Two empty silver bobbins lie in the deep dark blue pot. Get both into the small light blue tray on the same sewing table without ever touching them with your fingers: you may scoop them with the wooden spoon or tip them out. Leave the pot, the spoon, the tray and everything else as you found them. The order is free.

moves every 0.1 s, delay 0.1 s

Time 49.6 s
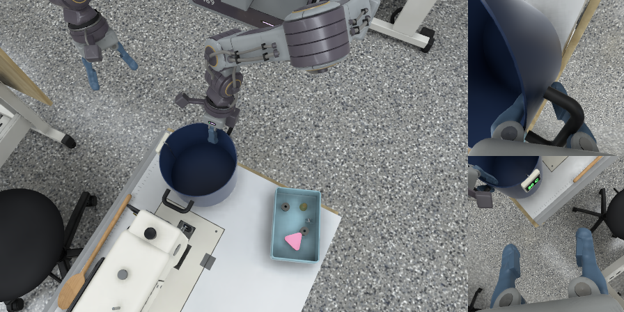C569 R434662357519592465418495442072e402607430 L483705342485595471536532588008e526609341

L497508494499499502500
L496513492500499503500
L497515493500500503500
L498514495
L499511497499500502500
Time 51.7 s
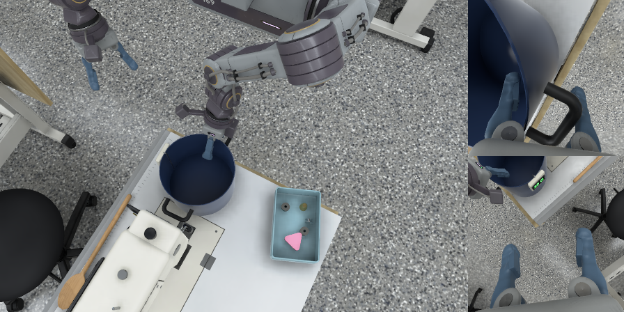C569 R434662357519592465418495442072e402607430 L482712339483595473534531589071e524615338

hold
L500498501
L502490504
L504480507
L507468511
L508458513
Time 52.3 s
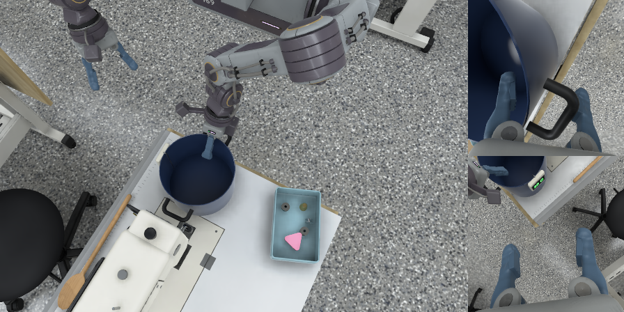C569 R434662357519592465418495442072e402607430 L483708341483595473534531589072e526611339

L509450514
L509445514
L509443514
L508445513
L507451512
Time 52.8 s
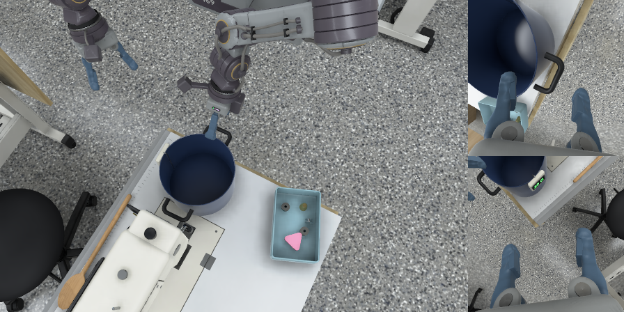C569 R434662357519592465418495442072e402607430 L486688346483595473534532589072e538597346

L506459510
L504472507
hold
hold
hold
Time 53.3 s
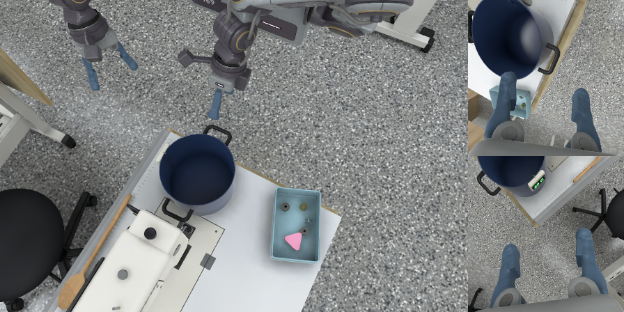C569 R434662357519592465418495442072e402607430 L488675349483595473534531589072e545592351

hold
hold
hold
hold
L500501501
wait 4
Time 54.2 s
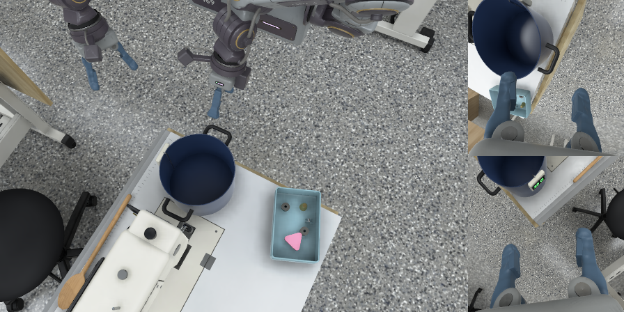C569 R434662357519592465418495442072e402607430 L488675349483595473534531589072e545592351

hold
hold
hold
hold
hold
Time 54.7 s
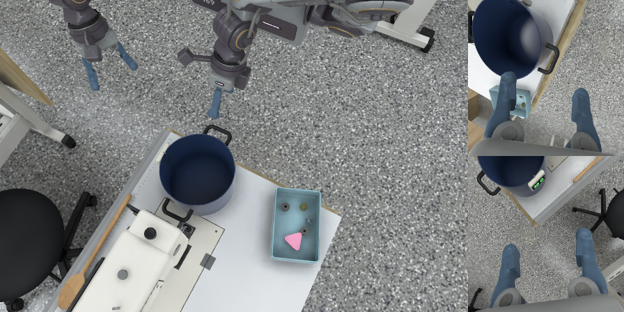C569 R434662357519592465418495442072e402607430 L488675349483595473534531589072e545592351

done
